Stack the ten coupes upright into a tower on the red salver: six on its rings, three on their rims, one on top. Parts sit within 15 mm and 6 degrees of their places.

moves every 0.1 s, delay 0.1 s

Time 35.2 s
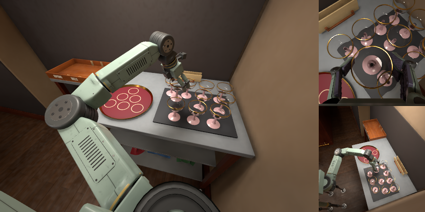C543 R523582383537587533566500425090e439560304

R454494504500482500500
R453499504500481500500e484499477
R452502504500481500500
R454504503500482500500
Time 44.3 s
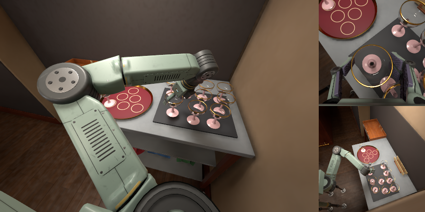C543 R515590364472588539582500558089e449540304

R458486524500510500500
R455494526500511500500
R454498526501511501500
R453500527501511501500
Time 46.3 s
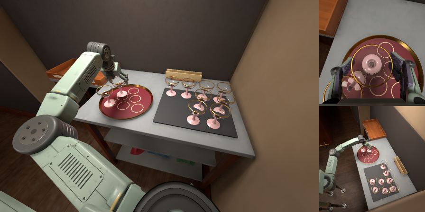C543 R439596408500588548600500499089e430567292

R501500500
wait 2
R500504498
R499509497
R499511498
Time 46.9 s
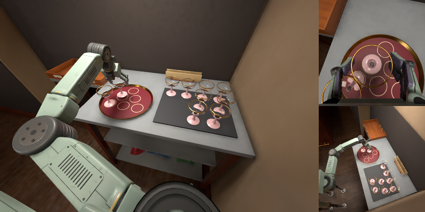C543 R438598408500588548600501499089e429568291

R499509499
R500506500
R500503500
hold
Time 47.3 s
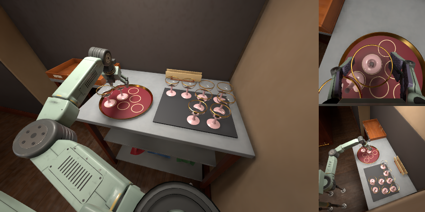C543 R438601408500588548600500499089e429570291

hold
R500501500500500500513
hold
hold
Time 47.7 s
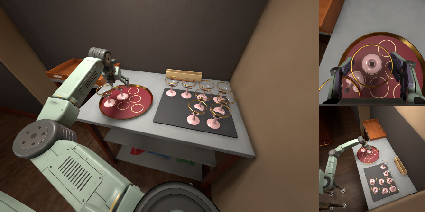C543 R438602408500588548600500499092e428570291

hold
hold
hold
R500495500
R500486500
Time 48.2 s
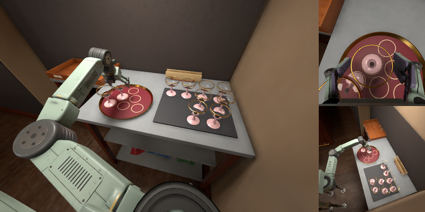C543 R438601407500588548600500499102e429570291

R506477500
R515472500500498500500
R528475500500495500500
R541485500500492500500
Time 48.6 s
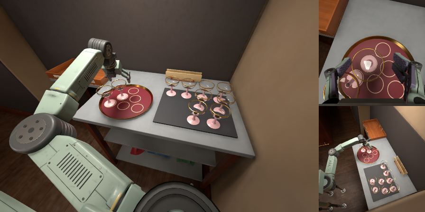C543 R443591407499588548600500502102e430565292

R549495501500490500500e510491513
R552499501500490500500
R553499501501491500500
R555499500501490500500
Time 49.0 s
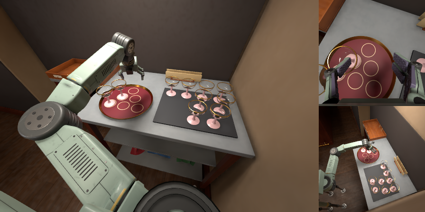C543 R467589408491587548598500518102e436559299

R553500500500490500500
R553500500500490499500
R554500500500490499500
R555499500500490500500
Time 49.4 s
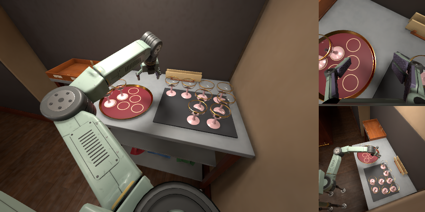C543 R491589408484587547594500533102e446554309

R553499501500490500500
R553500501500490500500
R553500500501491500500
R554499500501491500500
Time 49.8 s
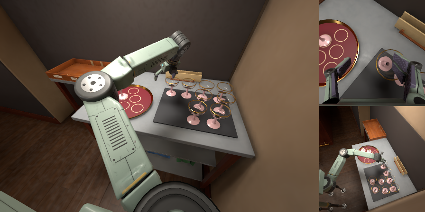C543 R515589408477587544588500547102e463550321

R552499500500490500500
R552500500500490500500
R548500500500492500500
R540499500501493500500
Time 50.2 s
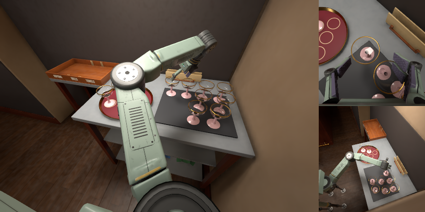C543 R535589408471587541581500558102e479548328

R530499500501495500500
R521500500500497500500
R511500500500498500500
R504500500
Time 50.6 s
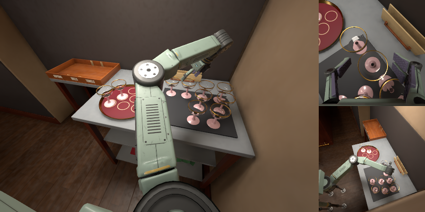C543 R546588408468586539577500564102e493548331

hold
hold
R499509501
R500517501
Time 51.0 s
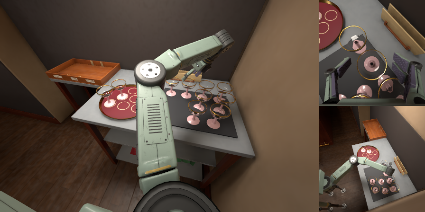C543 R547590408468586539577500564102e494549332

R500522500
R500523500
R500519500
R500512500
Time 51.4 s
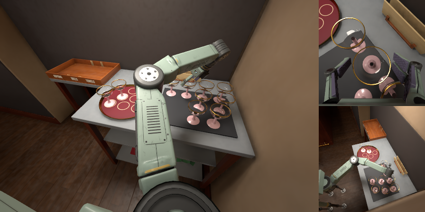C543 R547599408468586539577500564102e493553333

hold
hold
R500500500500500500483
hold
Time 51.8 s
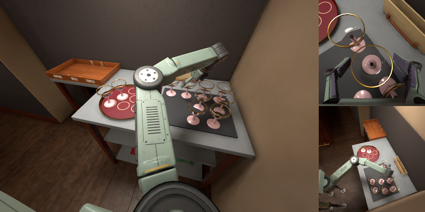C543 R547600408468586539577500564102e492554333

hold
hold
hold
hold
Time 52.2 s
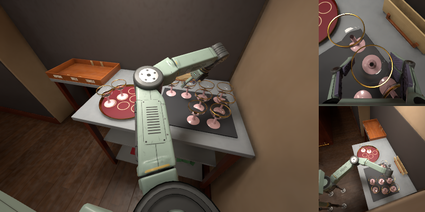C543 R547600408468586539577500564089e492554333

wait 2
R500490500
R500479500
R500464500
R500453500
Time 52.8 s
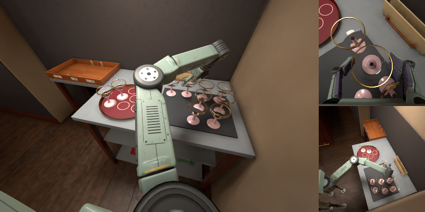C543 R547596408468586539577500564089e493552332

R498447499e509480494
R494448498
R483457496
R471468493
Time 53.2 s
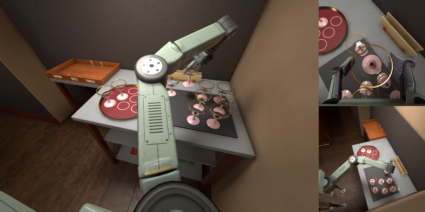C543 R545572408468587539577500564089e495541329

R458483490
R451497489
R448506489
R448509488499500500500
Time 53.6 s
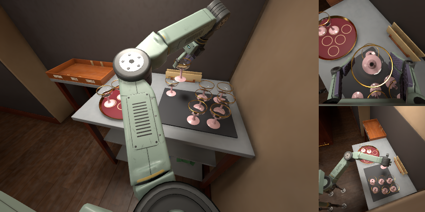C543 R526566403468586540577499564089e477538322

R447510487
R447510487
R447510487
R448509488500501500500
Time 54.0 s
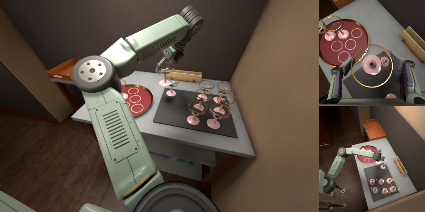C543 R506570398468586539577500564089e461540315

R448509488
R447510488e466513473
R448510488
R449510488
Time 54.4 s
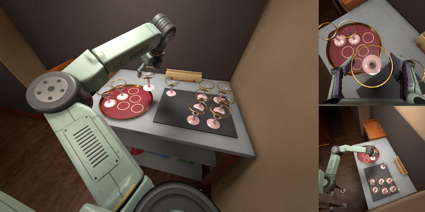C543 R480575392469586540578499563089e441546299

R449512487
R450515488
R452522489
R458526490
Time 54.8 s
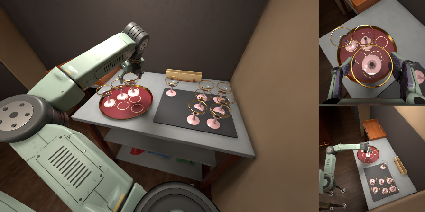C543 R457581387469586540578499563089e430552286

R468529492499500501500
R481528495
R490523497
R496515498
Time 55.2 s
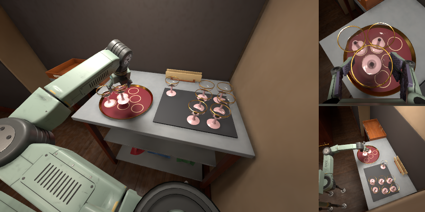C543 R445594384468586539578501563089e425559280

R499506500
R500502500
hold
hold
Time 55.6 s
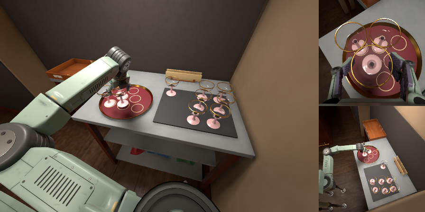C543 R444597384468586539578501563089e425560280

R500504501
R499509501
R499511501
R499508501
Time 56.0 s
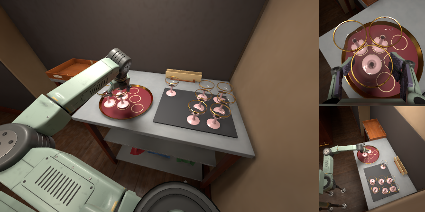C543 R444599384468586539578501563089e425561280

R499505501500501500500
R500503500
R500502499
hold
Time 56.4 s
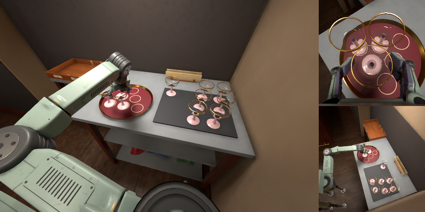C543 R444602384468586539578500562089e424562280

R500501500
R500501500500500500500
R500501500500500500513
hold
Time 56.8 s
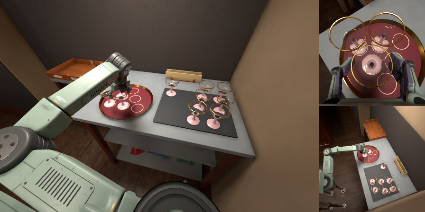C543 R444602384469586540578500562089e424563280

hold
hold
hold
hold
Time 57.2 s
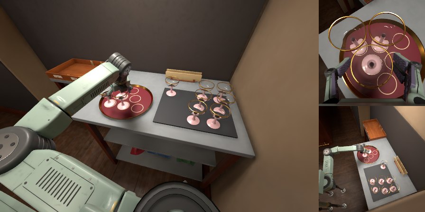C543 R444602384469586539578500562102e424563280

R500499500
R500491500
R501480501
R507468503500502500500
R515462506500504500500
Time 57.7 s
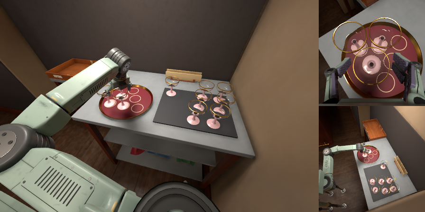C543 R445596385469586540579500562102e425561280

R526468510500507500500
R538478515500510500500
R547489518500513500500
R550499520500514500500
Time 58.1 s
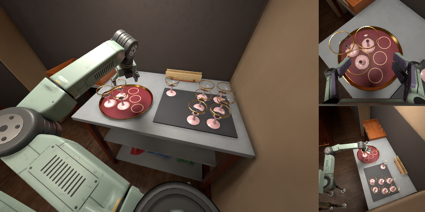C543 R461583391475586544587500549102e431553289

R550504520501514500500
R552505520501515500500
R552505520501515500500
R551504520500514500500
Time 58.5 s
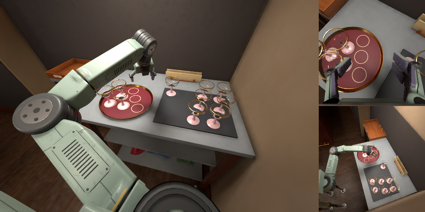C543 R483585400485586549596500529102e438554300

R552504520500515500500e522508529
R552504519501515500500e522508527
R551504519501514499500
R548503518501514499500
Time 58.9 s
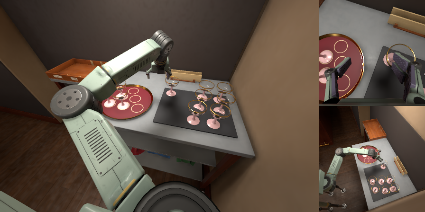C543 R506587408496586551600500508102e449557313

R540504516501512500500
R533504513501509500500
R524502509500507500500
R514500505500504500500
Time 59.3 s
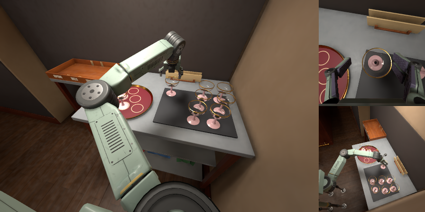C543 R520589414503586551600500494102e456558319

R507500502501502499500
R502500501
R499500500500500500500
hold
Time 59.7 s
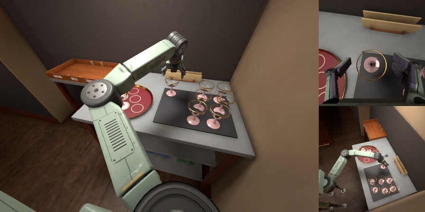C543 R522589415505586551600500491102e458558320

R500501500
R500508500
R500516500
R500522500
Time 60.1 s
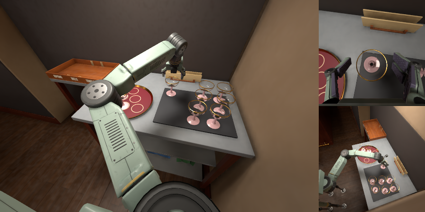C543 R522591415505586551600500491102e458559320

R500523501
R500518500
R499511500
R500506500
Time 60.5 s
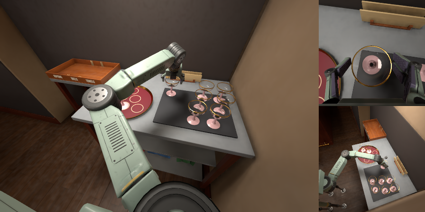C543 R522599415504586551600500491102e457563320

hold
hold
R500499500500500500484
hold
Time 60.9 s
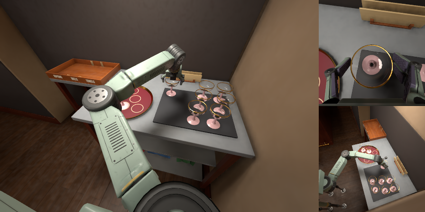C543 R522600415504586551600500491102e456564320

hold
hold
hold
hold
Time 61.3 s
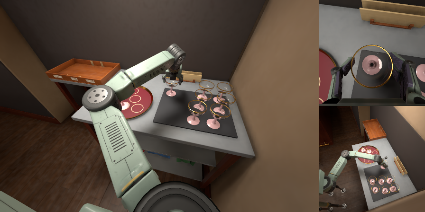C543 R522600415504586551600500491089e456564320

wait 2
R498492499500501500500
R495482499500502500500
R484474497500507500500
R473473494500511500500
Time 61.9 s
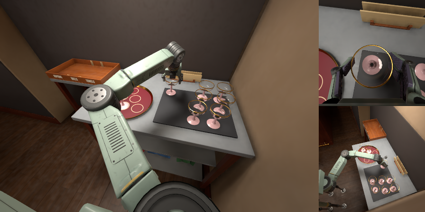C543 R520595414506586551599500488089e454561319

R464479492500515500500
R461487492500517500500
R459494492500517500500
R458497491500517500500
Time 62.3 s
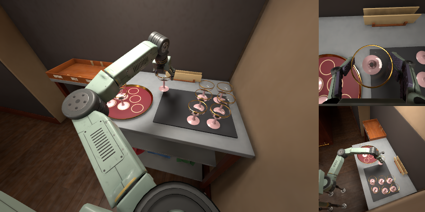C543 R505587411517586548594500466089e444564310

R458500491500518500500
R458502491500518500500
R458503491500518500500
R459503490500518500500
